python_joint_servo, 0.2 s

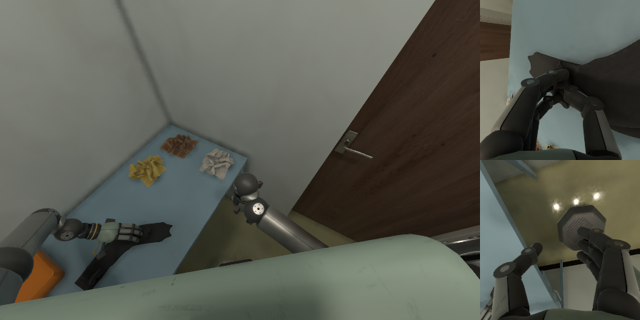R joints 1 12 -44 112 32 -107 151, 371 -66 944, 0 0 -100, -73 -68 0, 57, tips 0 -38 145, 23 36 147, 0 36 147, -23 36 147. L joints 29 46 -45 29 -80 21 -41, 375 416 829, -1 -67 -74, 2 74 -67, 0, tips 0 5 145, 23 4 144, 0 -13 149, -23 0 145. Torso joints 941. Base. Head -9 54. Camera 126 -9 1657, 57 -9 -81, -15 -99 0
right.servo_j([0.022, 0.206, -0.767, 1.962, 0.553, -1.873, 2.631])
right.gripper.move(0.057)
right.move_thumb(0.000, -0.038, 0.145)
right.move_index(0.023, 0.036, 0.147)
right.move_middle(0.000, 0.036, 0.147)
right.move_ring(-0.023, 0.036, 0.147)
left.servo_j([0.504, 0.801, -0.779, 0.503, -1.398, 0.366, -0.721])
left.gripper.move(0.000)
left.move_thumb(0.000, 0.005, 0.145)
left.move_index(0.023, 0.004, 0.144)
left.move_middle(0.000, -0.013, 0.149)
left.move_ring(-0.023, 0.000, 0.145)
torso.move(0.941)
base.move(0.000, 0.000, 0.000)
head.move(-0.152, 0.948)

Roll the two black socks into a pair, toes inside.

left.servo_j([0.498, 0.804, -0.772, 0.511, -1.398, 0.362, -0.718])
left.move_thumb(0.000, -0.007, 0.139)
left.move_index(0.023, 0.005, 0.144)
left.move_middle(0.000, 0.000, 0.144)
left.move_ring(-0.023, 0.001, 0.144)
